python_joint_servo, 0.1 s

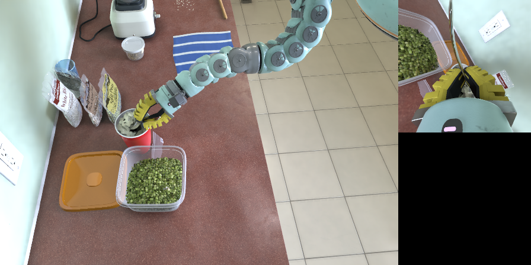R joints -49 0 -17 23 6 -11 -100, 405 449 151, 30 87 -38, 63 12 77, 0. Torso joints 824. Camera -25 715 802, 37 -42 -83, -76 -65 -2
arm.servo_j([-0.863, 0.006, -0.299, 0.399, 0.107, -0.190, -1.754])
arm.gripper.move(0.000)
torso.move(0.824)

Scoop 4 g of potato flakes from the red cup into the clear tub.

arm.servo_j([-0.942, -0.001, -0.276, 0.390, 0.081, -0.131, -1.795])
